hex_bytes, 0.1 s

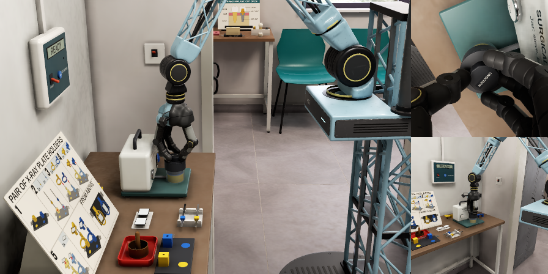R -101 669 1663, -1 100 0, -90 -1 43, 34, tips 0 -23 175, 30 12 174, 0 34 178, -30 13 174. Base. Camera 787, 0 35 94, 100 1 0

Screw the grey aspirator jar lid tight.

80B80780C7FF7FCAA9DF78007D380D80081E80780081380F800800800800800800
